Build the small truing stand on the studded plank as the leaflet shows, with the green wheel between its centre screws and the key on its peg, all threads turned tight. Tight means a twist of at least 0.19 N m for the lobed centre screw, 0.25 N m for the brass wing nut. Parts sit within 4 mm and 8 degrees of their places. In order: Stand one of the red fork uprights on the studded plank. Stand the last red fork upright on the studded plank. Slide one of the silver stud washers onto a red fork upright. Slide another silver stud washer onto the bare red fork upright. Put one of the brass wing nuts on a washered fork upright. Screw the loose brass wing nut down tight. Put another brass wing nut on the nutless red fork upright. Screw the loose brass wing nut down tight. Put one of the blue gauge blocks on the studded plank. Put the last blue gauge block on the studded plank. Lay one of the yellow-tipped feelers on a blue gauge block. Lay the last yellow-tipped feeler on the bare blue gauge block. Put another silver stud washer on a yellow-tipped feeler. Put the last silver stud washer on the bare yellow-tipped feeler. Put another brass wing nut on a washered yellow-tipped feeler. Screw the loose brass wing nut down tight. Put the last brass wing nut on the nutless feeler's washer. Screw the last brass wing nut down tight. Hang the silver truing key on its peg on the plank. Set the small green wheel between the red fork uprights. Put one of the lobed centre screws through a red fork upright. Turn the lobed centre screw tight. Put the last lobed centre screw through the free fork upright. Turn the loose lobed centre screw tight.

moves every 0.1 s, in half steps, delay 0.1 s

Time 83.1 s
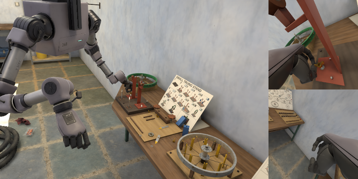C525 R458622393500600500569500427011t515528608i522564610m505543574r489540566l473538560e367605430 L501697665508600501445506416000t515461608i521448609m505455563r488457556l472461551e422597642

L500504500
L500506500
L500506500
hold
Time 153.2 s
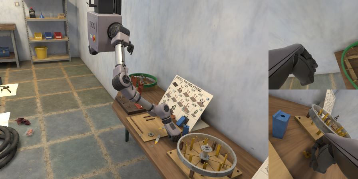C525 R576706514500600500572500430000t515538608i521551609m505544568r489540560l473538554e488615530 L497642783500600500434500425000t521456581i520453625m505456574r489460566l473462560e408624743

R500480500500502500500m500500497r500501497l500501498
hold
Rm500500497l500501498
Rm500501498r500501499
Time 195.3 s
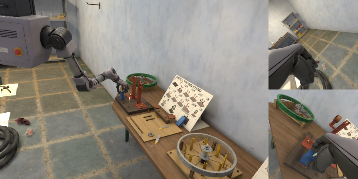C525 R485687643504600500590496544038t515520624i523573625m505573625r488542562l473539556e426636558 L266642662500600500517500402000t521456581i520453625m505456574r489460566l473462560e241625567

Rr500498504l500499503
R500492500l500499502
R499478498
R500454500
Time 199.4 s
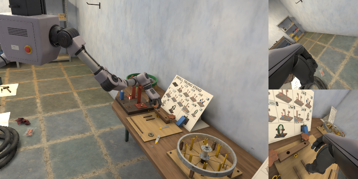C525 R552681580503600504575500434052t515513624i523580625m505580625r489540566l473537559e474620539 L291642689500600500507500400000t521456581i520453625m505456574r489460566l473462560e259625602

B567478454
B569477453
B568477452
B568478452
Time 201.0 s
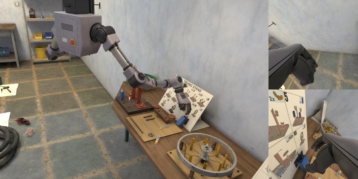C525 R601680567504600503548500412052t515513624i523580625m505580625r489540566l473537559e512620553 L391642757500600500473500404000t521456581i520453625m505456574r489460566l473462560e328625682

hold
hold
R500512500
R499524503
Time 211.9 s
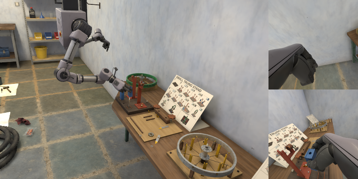C525 R501663609571561534545498410030t515524624i522569625m505569625r488543555l472540551e382629581 L431642805500600500434500425000t521456581i520453625m505456574r489460566l473462560e341625765

hold
R499502498498498505500
R499504498496496511500
hold
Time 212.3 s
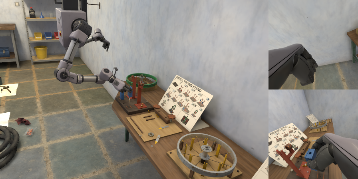C525 R500664608570563534545498411030t515524624i522569625m505569625r488543555l472540551e382629581 L431642805500600500434500425000t521456581i520453625m505456574r489460566l473462560e341625765

R500500500498498505500
R500500500499500503500
hold
hold
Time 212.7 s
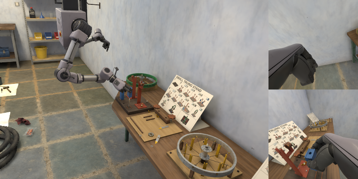C525 R500664608567566534546498411030t515524624i522569625m505569625r488543555l472540551e383630580 L431642805500600500434500425000t521456581i520453625m505456574r489460566l473462560e341625765

R500502500
R497504499
R498506501
R500506500
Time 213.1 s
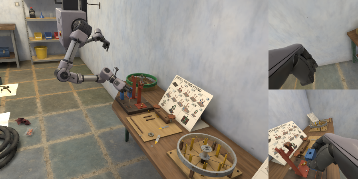C525 R500665608567566534546498411030t515524624i522569625m505569625r488543555l472540551e383630581 L431642805500600500434500425000t521456581i520453625m505456574r489460566l473462560e341625765

R502504499
R500504500
R500508500
R500512500
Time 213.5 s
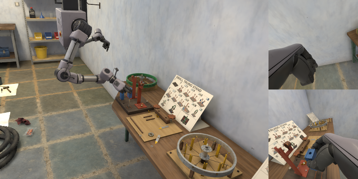C525 R500666608567566534546498411030t515524624i522569625m505569625r488543555l472540551e383630581 L431642805500600500434500425000t521456581i520453625m505456574r489460566l473462560e341625765

R500508500
hold
hold
hold
R500526500
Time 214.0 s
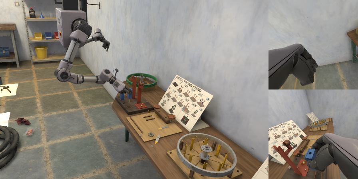C525 R500667608567566534546498411030t515524624i522569625m505569625r488543555l472540551e383630581 L431642805500600500434500425000t521456581i520453625m505456574r489460566l473462560e341625765

R500552500499500503500
R500568500
R502564499499498503500
R502566499499498503500
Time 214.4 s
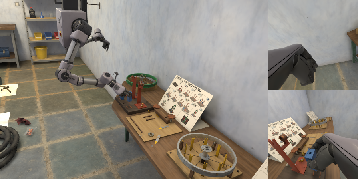C525 R500676608566567533546499411030t515524624i522569625m505569625r488543555l472540551e384631583 L431642805500600500434500425000t521456581i520453625m505456574r489460566l473462560e341625765

R500560500
R500542500t503526492m500488496
R499520498
R499506498
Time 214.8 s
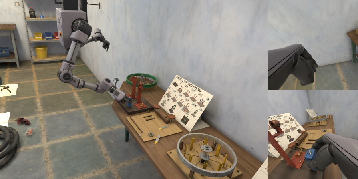C525 R501688608566568534547499412030t515524624i522569625m505569625r488543555l472540551e386633585 L431642805500600500434500425000t521456581i520453625m505456574r489460566l473462560e341625765

R500502500
R500502500501500497500
R500502500502500495500
R500502500504500494500
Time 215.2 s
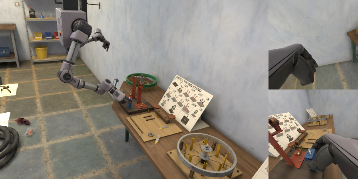C525 R501688608566567534547498412030t515524624i522569625m505569625r488543555l472540551e386633585 L431642805500600500434500425000t521456581i520453625m505456574r489460566l473462560e341625765

R500502500504500494500
R500502500504500494500
R500502500504500494500
R500502500504500494500
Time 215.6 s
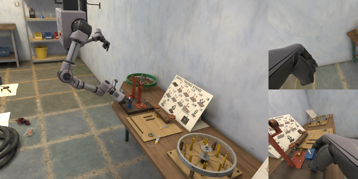C525 R501689608569563535547499412030t515524624i522569625m505569625r488543555l472540551e386633584 L431642805500600500434500425000t521456581i520453625m505456574r489460566l473462560e341625765

hold
R500500500497500503500
R500498500495500509500
R500498500497500508500
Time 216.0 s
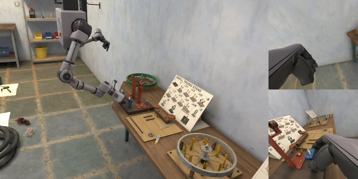C525 R500689608569563535547498412030t515524624i522569625m505569625r488543555l472540551e386633584 L431642805500600500434500425000t521456581i520453625m505456574r489460566l473462560e341625765

hold
R499500498498500501500
hold
hold
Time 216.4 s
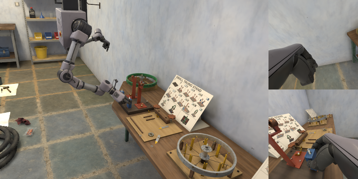C525 R500689608567565535547498412030t515524624i522569625m505569625r488543555l472540551e386633584 L431642805500600500434500425000t521456581i520453625m505456574r489460566l473462560e341625765

Rt502520495i499491498m500491497
Rt501507499i500497499m500497499
Rt500499500i500501500m500501500
hold
Ri500501500m500501500
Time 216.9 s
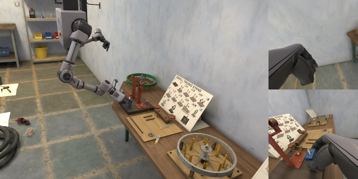C525 R500689608567565535547498412034t515521625i523571625m505570626r488543555l472540551e386633584 L431642805500600500434500425000t521456581i520453625m505456574r489460566l473462560e341625765

Rt500500499i500501500m500501500
Rt500498500i500503500m500503500
Rt500493500i501507500m500507500r500499503l500499502
Rt500492500i501508500m500508500r500498506l500499504
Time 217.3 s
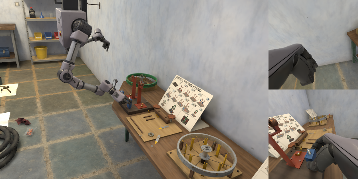C525 R500689608567565535547498412040t515519624i523574625m505574626r488543556l472540551e386633584 L431642805500600500434500425000t521456581i520453625m505456574r489460566l473462560e341625765

Rt500494500r500498507l500499505
Rt500498500i500502501r500498506l500499505
Rr500499505l500499504
Rl500499503
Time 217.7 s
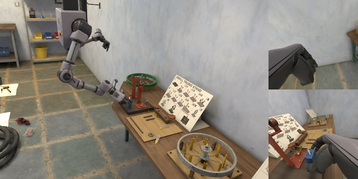C525 R500689608567565535547498412051t515514624i523580625m505580626r489540563l473538557e386633584 L431642805500600500434500425000t521456581i520453625m505456574r489460566l473462560e341625765

R500492500l500500502
R498478501
R498454501l500500501
R500438500
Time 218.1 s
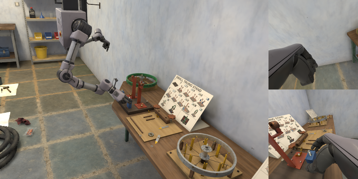C525 R500684608567565535547498412051t515514624i523579626m505580626r489540566l473538559e385632584 L431642805500600500434500425000t521456581i520453625m505456574r489460566l473462560e341625765

R503444501
R500466500
R501484502
R500494500
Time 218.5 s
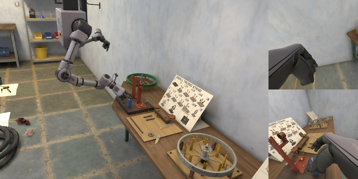C525 R500676608567565535547498412051t515514624i523579626m505580626r489540566l473538560e384631582 L431642805500600500434500425000t521456581i520453625m505456574r489460566l473462560e341625765

hold
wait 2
Rt500498500i501504500m500495498
Rt499490501i501512501m500479487
Rt500480500i502520500m500467468
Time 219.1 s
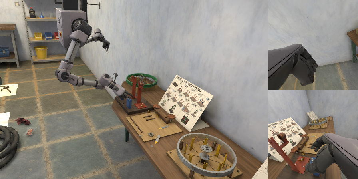C525 R500676608567565535547498412051t515513624i524582626m505576624r489540566l473538560e384631582 L431642805500600500434500425000t521456581i520453625m505456574r489460566l473462560e341625765

Rt500478499i502519499m500471460
Rt500484498i501513498m500485467
Rt500492498m500496480
hold
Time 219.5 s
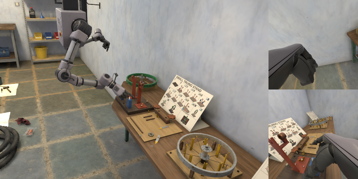C525 R500676608567565535547498412069t515490624i526604625m505543581r489540566l473538560e384631582 L431642805500600500434500425000t521456581i520453625m505456574r489460566l473462560e341625765

Rm500500495
hold
hold
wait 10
R500476500t500505501i500499500
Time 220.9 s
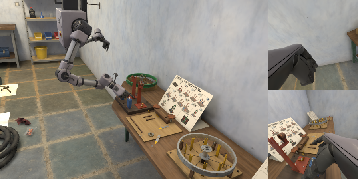C525 R500676608567565535547498412071t515488623i526604625m505543574r489540566l473538560e384631582 L431642805500600500434500425000t521456581i520453625m505456574r489460566l473462560e341625765

R500456500t500509502i499496501
R500464500t500512501i499493500
R500486500t500512500i499493500
Rt500511495i499493499
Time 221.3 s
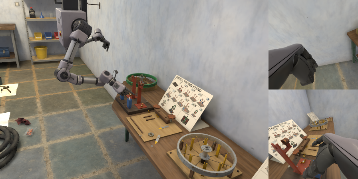C525 R500670608567565535547498412054t515500624i525595626m505543574r489540566l473538560e383630581 L431642805500600500434500425000t521456581i520453625m505456574r489460566l473462560e341625765

Rt500510490i499493497
Rt500510486i499491492
Rt500510488i499490488
Rt500510493i499491487
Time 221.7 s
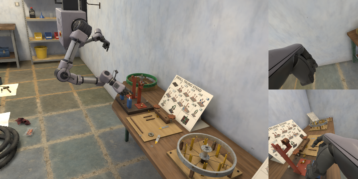C525 R500670608567565535547498412034t515514611i524583618m505543574r489540566l473538560e383630581 L431642805500600500434500425000t521456581i520453625m505456574r489460566l473462560e341625765

Rt500510497i499491491 B500499501
Ri499491496 B499495504
Rt500505500i499490499 B497486510
Ri499495500 B495475518
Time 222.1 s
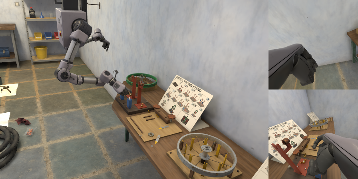C525 R501670608567565535547498412019t515523608i523573610m505543574r489540566l473538560e384630580 L430642805500600500434500425000t521456581i520453625m505456574r489460566l473462560e341625765

Rt500501500i499495500 B493464526
B491454534
Rt500501500 B490446539
Rt500498500i500499499 B489439544
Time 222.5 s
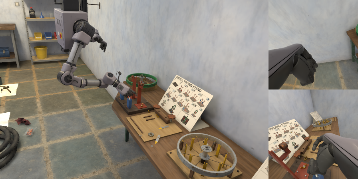C525 R509670603564565540554498416015t515525608i523566610m505543574r489540566l473538560e393630568 L423642793500600500441500420000t521456581i520453625m505456574r489460566l473462560e337624749

Rt501502499i500496498m500500499r500500499l500500499 B488435548
Rt500501500i500501500m500501500r500500501l500499500 B488432550
Ri500499500r500500501l500500499 B488431552
Ri500502501m500500501r500500501l500500501 B488431551
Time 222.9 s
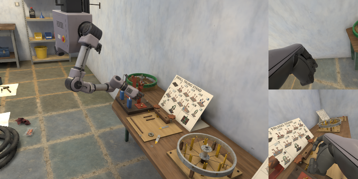C525 R527670594557565550567498426013t515526608i523565609m505544574r489540566l473537559e420630539 L412642768500600500454500411000t521456581i520453625m505456574r489460566l473462560e334624708

B488434549
B489438545
B490443542
B491451536
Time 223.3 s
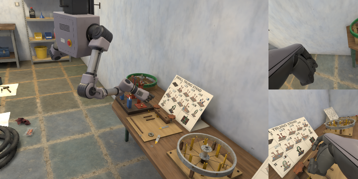C525 R543670589550565557576498435013t515527608i523566610m505543574r489540566l473537560e444630521 L406642746501600500466500406000t521456581i520453625m505456574r489460566l473462560e337624677

B492461530
B494471522
B496481514
B498492506
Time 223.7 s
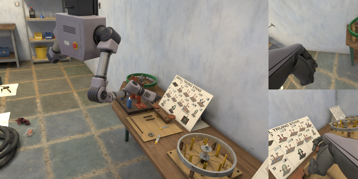C525 R551670587546565560580498440013t515527608i523566610m505543574r489540566l473537560e457630512 L404642735501600500473500404000t521456581i520453625m505456574r489460566l473462560e339624660

hold
hold
hold
hold
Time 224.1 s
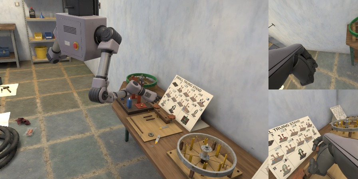C525 R551670588546565560581498441013t515527608i523566610m505543574r489540566l473537560e457630512 L403642735500600500473500404000t521456581i520453625m505456574r489460566l473462560e339625660

hold
hold
R495514502493478503500
R490530507488458508500
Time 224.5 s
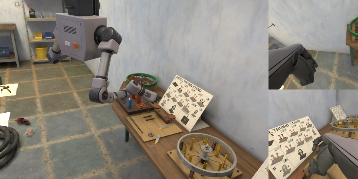C525 R551671588543566561583498444013t515527608i523566610m505543574r489540566l473537560e458629511 L403642735500600500473500404000t521456581i520453625m505456574r489460566l473462560e339625660

R489540505484446507500
R490540502484444507500
R493540499481444507500
R499542494480444505500
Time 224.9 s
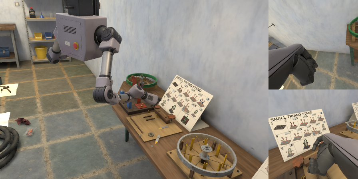C525 R547679589514576564598498480013t515527608i523566610m505543574r489540566l473537560e468623501 L403642735500600500473500404000t521456581i520453625m505456574r489460566l473462560e339625660

R506540489481446502500
R510538484480446500500
R516532477481446498500
R521530475481446498500
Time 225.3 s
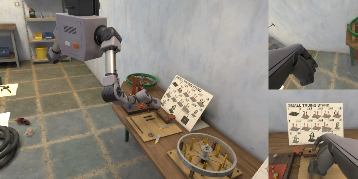C525 R548687586493583556599499514013t515527608i523566610m505543574r489540566l473537560e477619497 L403642735500600500473500404000t521456581i520453625m505456574r489460566l473462560e340625660

R524524471482446495500
R524522471481446493500
R523520469482446490500
R526518470482444490500
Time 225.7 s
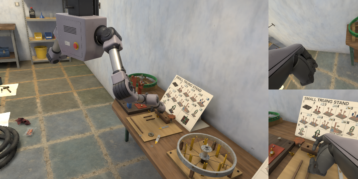C525 R553693579478590537584498554013t515527608i523566610m505543574r489540566l473537560e497609494 L403642735500600500473500404000t521456581i520453625m505456574r489460566l473462560e340625660

R526516470484446490500
R526514470485446487500
R525514469487444486500
R525514469489446485500
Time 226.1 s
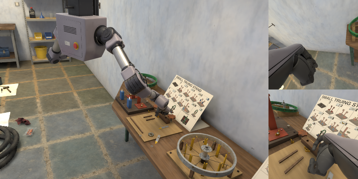C525 R558696572476595518558499582013t515527608i523566610m505543574r489540566l473537560e511602496 L403642735500600500473500404000t521456581i520453625m505456574r489460566l473462560e340625660

R525514469491444484500
R523514469491444484500
R522514470494446483500
R523514468496444482500
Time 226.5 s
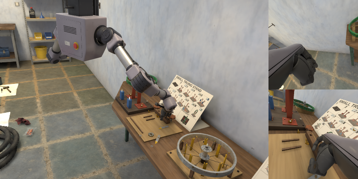C525 R563699566481598506527499596013t515527608i523566610m505543574r489540566l473537560e516601500 L403642735500600500473500404000t521456581i520453625m505456574r489460566l473462560e340625660

R522516466498444481500
R524516465498446481500
R524516465501446482500
R523514468501448484500
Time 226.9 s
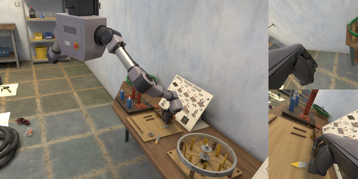C525 R569702557495600500484499599013t515527608i523566610m505543574r489540566l473537560e520606507 L403642735500600500473500404000t521456581i520453625m505456574r489460566l473462560e340625660

R513508481501466488500
hold
R499502498
hold
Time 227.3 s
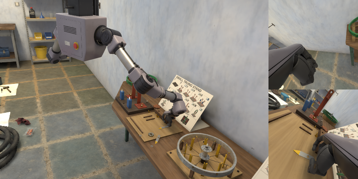C525 R571704555500600500469500595013t515527608i523566610m505543574r489540566l473537560e520608509 L403642735500600500473500404000t521456581i520453625m505456574r489460566l473462560e340625660

R500502500
R494516496
R489532494
R489534496
R496526500
